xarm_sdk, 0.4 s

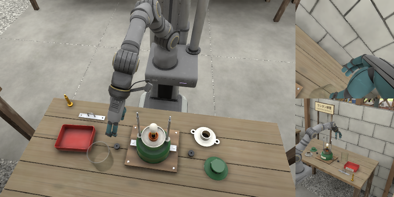R 615 -112 303, -1 -9 -100, 98 -19 1, 50, tips 12 7 104, 18 69 105, 4 69 105. Base. Camera 907 44 868, -59 -11 -80, -15 99 -2
arm.set_servo_cartesian([614.9, -111.8, 303.4, 179.5, 5.3, 78.8])
arm.set_gripper_position(527)
arm.move_thumb(12.4, 6.6, 104.4)
arm.move_index(17.9, 69.3, 105.3)
arm.move_middle(3.8, 69.1, 105.1)
base.move(0.0, 0.0, 0.0)

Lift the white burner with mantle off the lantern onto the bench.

arm.set_servo_cartesian([565.9, -27.1, 313.7, 179.8, 1.3, 87.3])
arm.set_gripper_position(419)
arm.move_thumb(13.4, 15.6, 104.4)
arm.move_index(17.9, 63.0, 105.3)
arm.move_middle(3.8, 65.0, 105.1)
base.move(0.1, -0.1, 0.0)
